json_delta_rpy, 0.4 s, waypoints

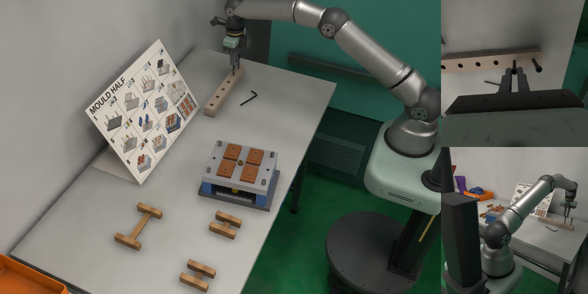R 730 -76 968, 0 0 -100, 1 -100 0, 11. Base. Camera 140 1263 1991, 30 -63 -72, -90 -43 0

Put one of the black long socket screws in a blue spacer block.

{"arm": {"position": {"x": -0.1, "y": 3.1, "z": 107.7}, "rotation": {"roll": 0.0, "pitch": -0.1, "yaw": 0.5}, "grip": 0.00}, "base": {"forward": 0.0, "left": 0.2, "turn_left": 0.0}}
